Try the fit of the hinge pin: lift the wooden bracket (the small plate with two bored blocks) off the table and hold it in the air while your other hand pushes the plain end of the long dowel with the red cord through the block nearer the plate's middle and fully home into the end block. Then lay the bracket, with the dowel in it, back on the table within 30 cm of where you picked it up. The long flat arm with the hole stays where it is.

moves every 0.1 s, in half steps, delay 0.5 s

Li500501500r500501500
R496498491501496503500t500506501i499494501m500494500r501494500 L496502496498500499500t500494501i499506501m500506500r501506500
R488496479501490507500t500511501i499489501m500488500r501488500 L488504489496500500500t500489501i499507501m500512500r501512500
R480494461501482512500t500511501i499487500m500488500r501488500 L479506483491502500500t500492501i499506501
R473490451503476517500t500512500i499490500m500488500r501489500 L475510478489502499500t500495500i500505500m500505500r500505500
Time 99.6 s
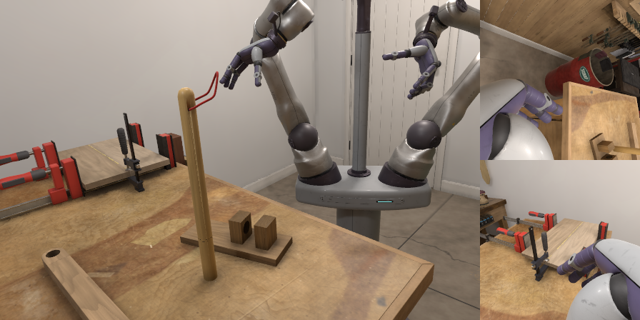C520 R496535522463581454422500563106t516488636i528615637m506616638r482616634 L609536507408524467460435565105t517512636i528385637m506384638r482384634

R472488444504474520500t500504500i500499500m500499500r500495500 L466514474487502498500t500498500m500502500r500502500
R472484441504472522500t500516501i500493501m500495500r500495500 L460514469485504499500i500503500
R471484443504472522500t500502500i500497500 L456516467483506498500t500497500i500500501m500502500
R473484446506472523500t500511500i500494500m500495500r500498500 L455518469483508498500t500492501i500503501m500503500
R478484446507472526500t500495499i500502499m500499500 L453518469486510497500t500499500i500500499m500501500
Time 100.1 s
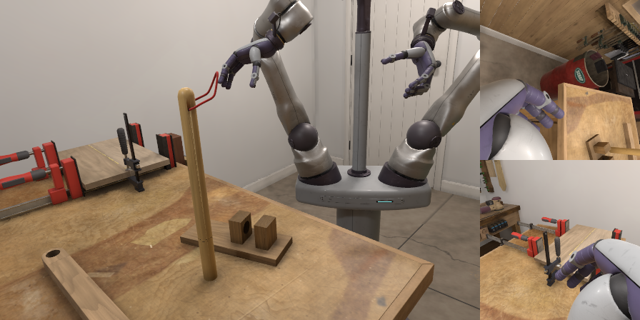C520 R493534515462579451417494555088t517499637i527602638m506604638r483604634 L606536504408522467461439569092t517503637i528392638m505395638r483395634

R481482448507472526500t500502500i500499500m500498500 L451520469486510497500t500496501i500503500m500501500
R484484452508474524500t500494500i500501500m500501500 L450520470486512497500t500504499i500500499m500498500
R486486453510474525500t500496500m500501500 L450520470486514497500
R487486455512476526500m500501500 L450522470487514498500
R488486456512476526500 L451522473489516499500
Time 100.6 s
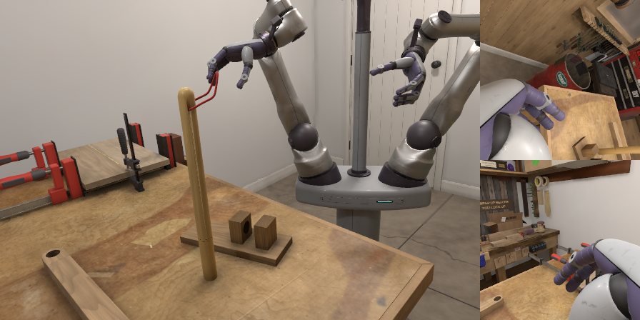C520 R486529500460574445409473531069t517511637i527596639m505598638r484598634 L594541496407519469464450579083t517497637i527397639m506398638r483396634

R490488457512476526500 L451520473490516497500t500501500
R492490458512476526500 L450520470490516497500
R494490459512478526500 L448520469490518497500
R497490461512478526500 L450518470492518498500
R497492462513478527500 L448518469494518499500
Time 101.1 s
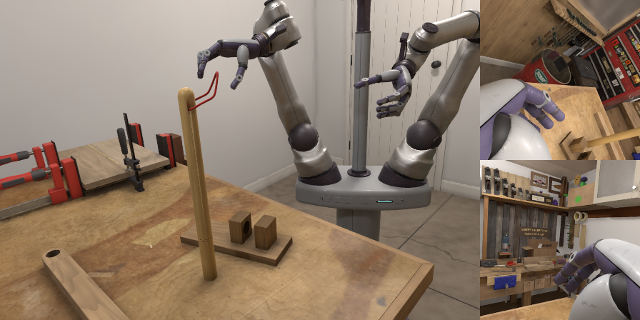C520 R481525487456569443413450506076t516506637i527597638m505598638r484598634 L580546488404519479473462588087t517500637i527397638m505396638r483396634

R498496463513478527500 L450516470495516497500
R500498464513478527500 L451514469493516496500
R500498464513480527500 L449514468493518496500
R502500465513480527500 L449514468495518497500
R504502466513480527500 L449512468495518497500
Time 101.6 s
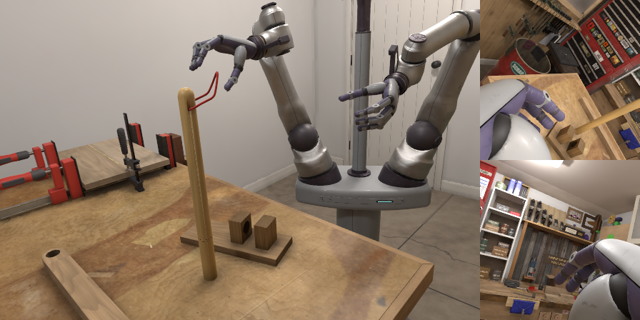C520 R480522475452565441430431481076t516505637i527597638m506598638r484598634 L566551480402520494488470595088t517501637i527397638m506396638r483396634

R505502469514480525500 L449512468493518496500
R507504468514480525500 L449512468493518496500
R506506470513480527500 L446512469493518496500
R506510470513478527500 L447512467494516495500
R505512471514480525500 L449514468494516495500
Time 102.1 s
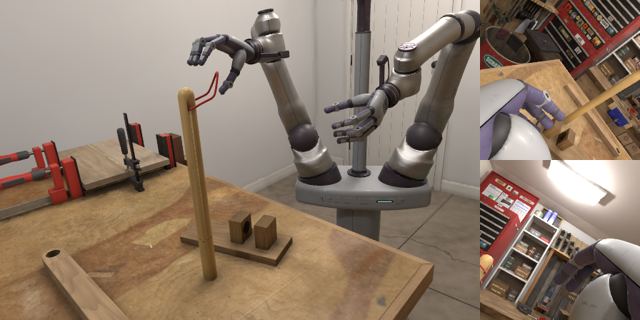C520 R480521465448560439455420460076t516505637i527597638m506598638r484598634 L552556472403523510504476597088t517501637i527397638m505396638r483396634

R507512472514480525500 L447514471493516496500
R507514472513480527500 L448516469491516496500
R506516474515480528500 L447518471492516494500
R509520473515480528500 L448520469493516492500
R508520475514480525500 L447520471490516493500
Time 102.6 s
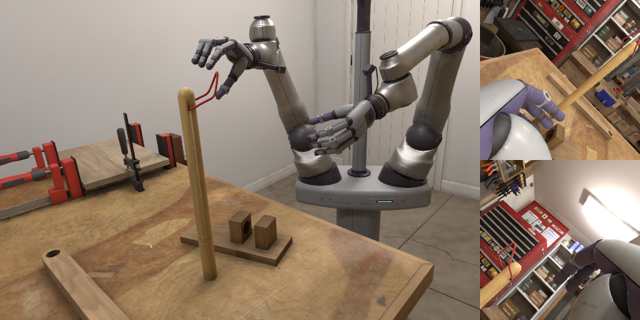C520 R482523457445555437485419443076t516505637i527597638m506598638r484598634 L538559464407528525520482596088t517501637i527397638m506396638r483396634

R508522475514478525500 L449524472490516493500
R505522476514478525500 L449526472491516491500
R507524477514480525500 L453526474489514490500
R506530479514480525500 L454528475489512490500
R504530479514478525500 L456528476489510490500
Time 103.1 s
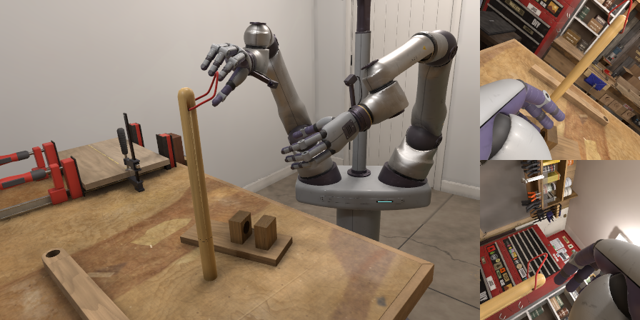C520 R484527449444549434517428433076t516505637i527597638m506598638r484598634 L524564456415536537535487593088t517501637i527397638m505396638r483396634

R505530478512478524500 L458530477490508488500
R504530479512478524500 L460532478488506487500
R500534478512478524500 L461532476488506489500
R499538479515476523500 L465532476489504490500
R496542478515476523500 L467536477490502488500
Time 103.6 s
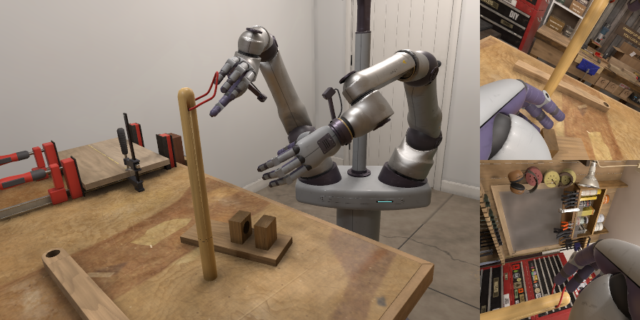C520 R486534442446545429546446430076t516505637i527597638m506598638r484598634 L511572449425548545547492588088t517501637i527397638m506396638r483396634

R492544476515476523500 L469536478488500487500
R489548472516476522500 L470540476488498489500
R485552468516476522500 L473540478488496492500
R475558461514476521500 L478540482490496493500
R469560451513478518500 L479536487493496496500
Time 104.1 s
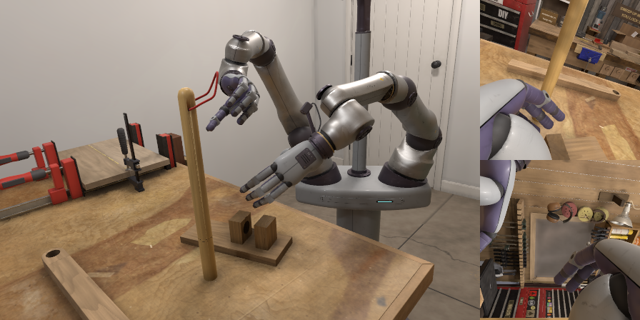C520 R487543436452542423571468438076t516505637i527597638m505598638r484598634 L501581442434561544551495586088t517501637i527397638m506396638r483396634

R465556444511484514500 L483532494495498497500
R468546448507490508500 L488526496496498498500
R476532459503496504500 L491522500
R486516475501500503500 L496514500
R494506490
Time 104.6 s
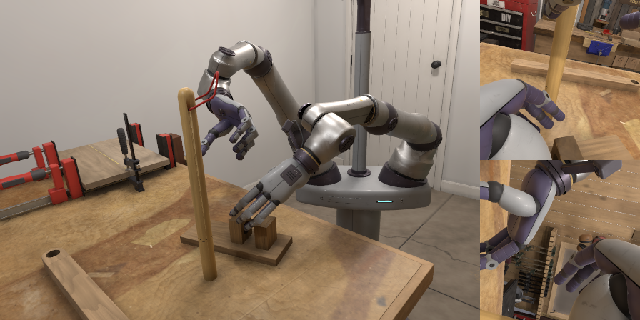C520 R483557427461544419588493453076t516505637i527597638m505598638r484598634 L495592436439571536549498587088t517501637i527397638m505396638r483396634

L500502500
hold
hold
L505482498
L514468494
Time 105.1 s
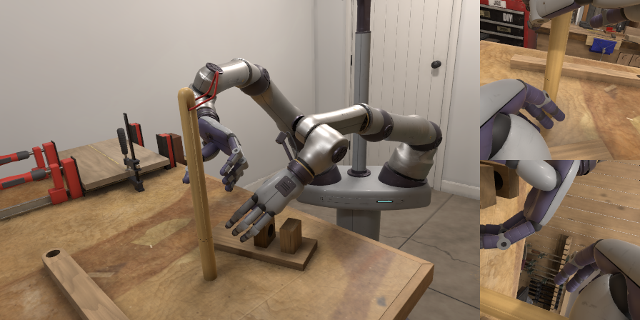C520 R477566416463546419591501459076t516505637i527597638m506598638r484598634 L492598435439572534548500588088t517501637i527397638m506396638r483396634

L535468484
L556480474499500502500
L563490473
L558504478
L541514485
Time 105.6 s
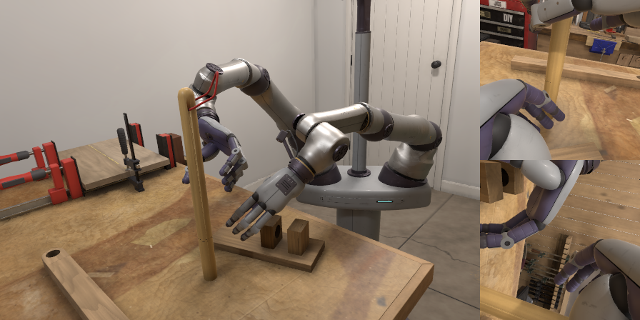C520 R477566416463545419591501459076t516505637i527597638m506598638r484598634 L493596435439572534548500588088t517501637i527397638m506396638r483396634

L525520490
hold
L504504497
hold
hold
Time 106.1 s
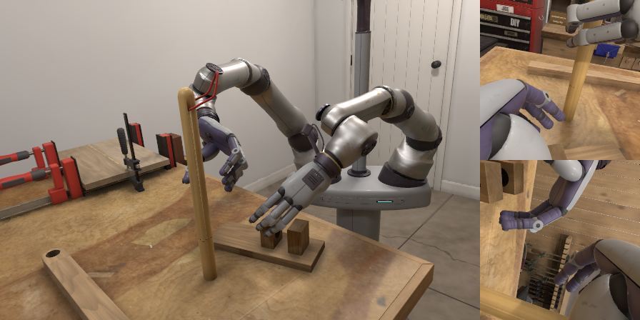C520 R477566416463545419591500459076t516505637i527597638m505598638r484598634 L507593429438571533548501588088t517501637i527397638m506396638r483396634

R493506492t500504500i500496500m500494500r500495500 L498512504t500494500i499506500m500505500r500506500
R486512484t500510500i499491500m500489500r501489500 L496522504499502502500t500488500i499511500m500511500r501511500
R484516478t500510500i499490500m500488500r501488500 L494528504t500495500i500502500m500501500r501506500
R486512479t500510500i499490500m500489500r501489500 L494528504t500484500i499508500m500505500r500505500
R488514479500498500500t500508500i500496500m500495500r500495500 L493528505t500497500i500503500m500503500r500503500
R489512481t500502500i500495500m500496500r500496500 L494522504t500498500
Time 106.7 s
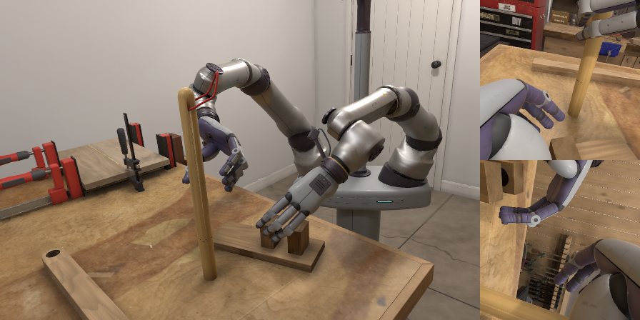C520 R477566416463545419591500459076t516505637i527597638m506598638r484598634 L509595428438571533548501588088t517501637i527397638m506396638r483396634

Rt500503500 L497512501t500499500i500501500m500501500r500502500
Rt500501499i500496499 Lt500501500m500503500
R500500500t500509498i500494498m500497499 L500500500t500501500
Rt500503500i500496500m500497500r500497500 Lt500499500i500502500r500503500
Rt500506500i499492500m500492500r501491500 Lt500492500i499508500m500507500r501508500
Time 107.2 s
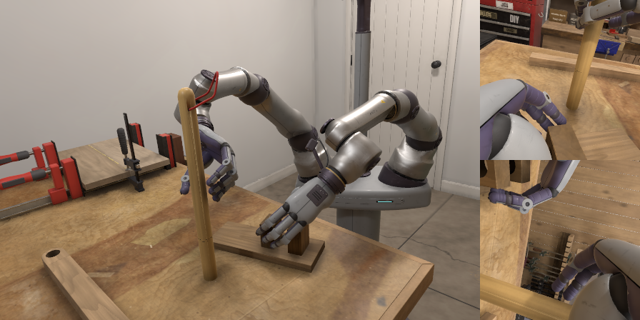C520 R473570410464546419591500459050t517518637i526585639m506583638r485584634 L507602429438571533549501587063t517486637i526408638m505404638r484406634

Rt500509501i499491501m500489501r501488500 Lt500489500i499511500m500511500r501511500
Rt500502500i500499500m500499500r501494500 Lt500493499i500504499m500503499r500505500
Rt501513497i499493498m500497498r500497500 Lt501483497i499509499m500505499r500504500
Rt502523492i499487495m500495497r500498500 Lt502471493i499516497m500508498
Rt503531488i498481493m500490496 Lt502469492i499518497m500510498r500506499
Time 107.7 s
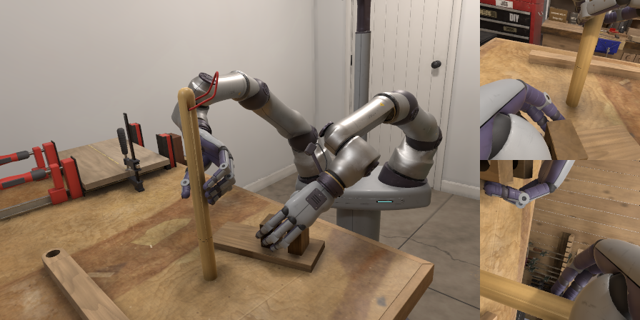C520 R472571409464546419591500460038t517524636i525578637m506580638r485582634 L507604430438571534549501587063t517488637i526409638m505408638r485408634

Rt503528490 Lt503467491i498520496m500512497
Ri498479493m500492497r500498500 Li498521496m500512497r500506499
Lt502469491i498519496
Rt503527490 Lt502471492i499518496m500510497r500504499
R499496502 Lt502475494i499515497m500509498
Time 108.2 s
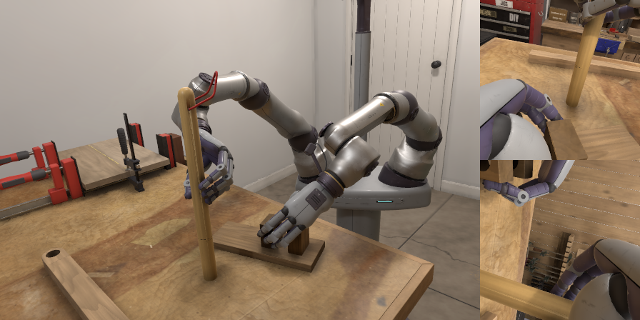C520 R472571409464545419591500460024t517532636i524573638m506572637r486571634 L507604430438571534549501587047t517479636i525416638m505415638r485417634

R491484513499502497500 Lt501477495i499514497m500508498
R482468527500504496500 Lt501479495i499513497r500502500
R471454544502508487500 Lt501480496i499512498m500507498
R467448553505514478500t502524491i499481494 Lt501481496
R469456552505518471500t503527489i498480493m500492497 Lt501480496
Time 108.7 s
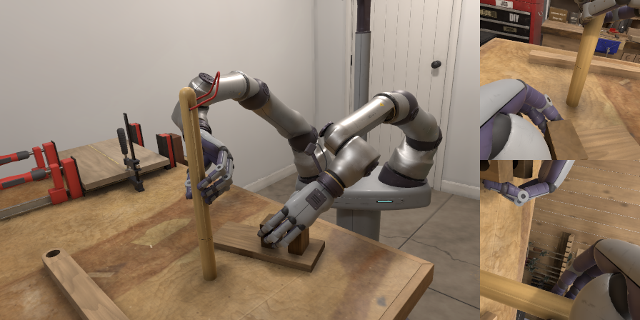C520 R472571409464546419591500460022t517533636i524573638m505571637r487569634 L507604430438571533549501587046t517479637i525416638m505416638r485418634

R476468544505520469500 Lt501479496i499513498
R478474540505520469500t503527490 Lt501478495i499514498m500508498
R481478538505520471500
R481484538505520471500
R481488538506520470500
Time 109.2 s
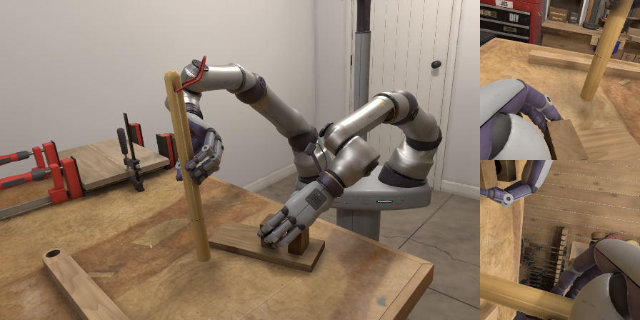C520 R466562418463550422588492454022t517533636i524573638m506571637r487568634 L507604430438571533549501587047t517479637i525416638m505416638r485418634

R482490536505520469500 L500494500
R485492535505520469500 L500488500
R485496535505520471500 L500482500
R483500534505520471500 L501478498
R487502531506518470500 L501476498
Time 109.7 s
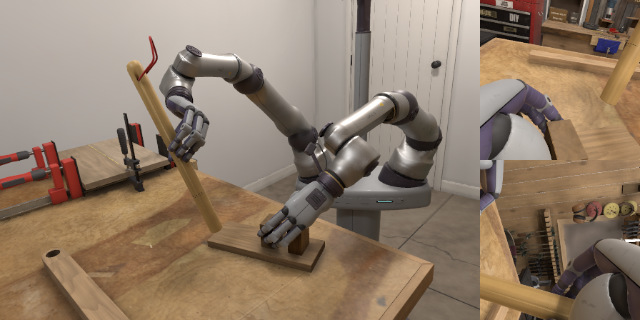C520 R461556429466564432573472437022t516534636i524573638m505571637r487568634 L507604430438571533549501587046t517479637i525416638m506416638r485418634

R489506530505518469500 L501472498t503479496i499512498
R490508529505520469500 L503468499
R491510527505520471500 L503466499
R492514525505520471500 L503466499500498500500
R493516523506520470500 L503464499
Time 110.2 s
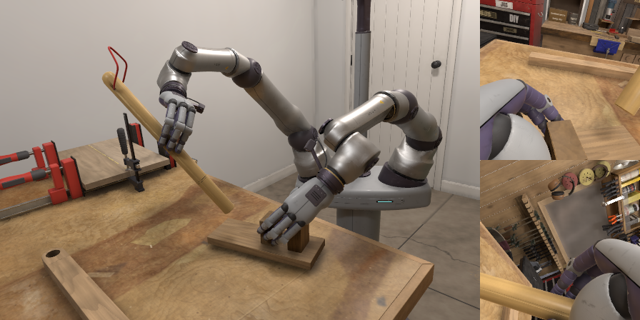C520 R456555439475577441549458424022t516534636i524573638m506571637r487568634 L507601430438571534549501587046t516479637i525416638m505416638r485418634

R495518520506520470500 L505464498500496500500
R497520519505520471500 L508464497
R499522515505520471500 L508468497500496500500
R500526513505518471500 L508472497500494500500
R501526512505520471500 L508474497
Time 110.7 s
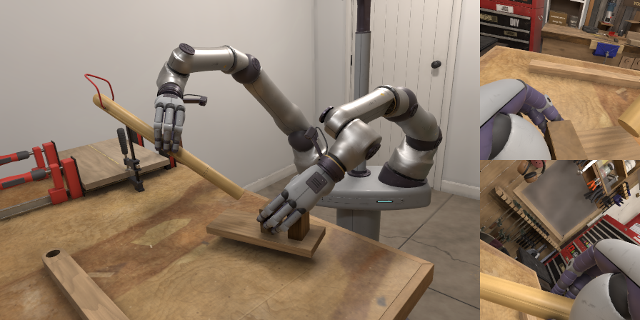C520 R454559447488585449521452415022t516534636i524573638m505571637r487568634 L507593430438571533548501588047t516479637i525416638m506416638r485418634

R504530509506520470500 L509478496500496500500
R512540504505518473500 L512486495500496500500
R518550500503514477500 L511488496
R520546496503512481500t504527490i498479493m500491496r500496498 L512492495499498502500
R514534494504508488500 L509496496
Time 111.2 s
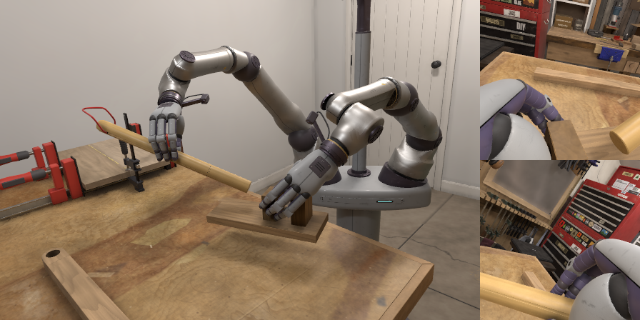C520 R454565452505589455491455411022t516534636i524573638m506572637r487569634 L509585429437571531545501589047t516479637i525416638m505416638r485418634

R510516494 L507498499
hold
R502498501500500500500 L500496500
hold
hold
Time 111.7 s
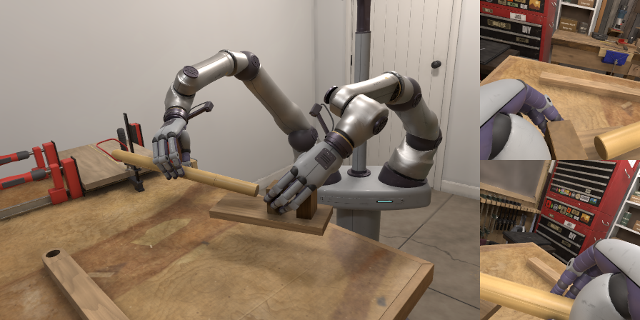C520 R457577453519588456467464413022t516534636i524573638m505572637r487568634 L512581428436571529542501591047t516479637i525416638m506416638r485418634

L492502503
L483504507
L478506509502498501500
L479504507
L482504504501500503500
